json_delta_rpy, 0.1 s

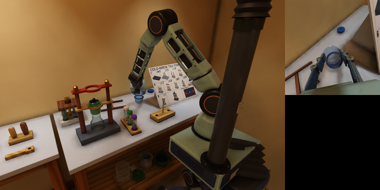R 639 -38 831, 62 -46 -64, -59 -80 1, 58. Base. Camera -260 537 1278, 76 -51 -40, -56 -83 -1

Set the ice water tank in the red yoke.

{"arm": {"position": {"x": -2.8, "y": 7.9, "z": 15.0}, "rotation": {"roll": 0.0, "pitch": 0.0, "yaw": 1.5}, "grip": 0.37}}
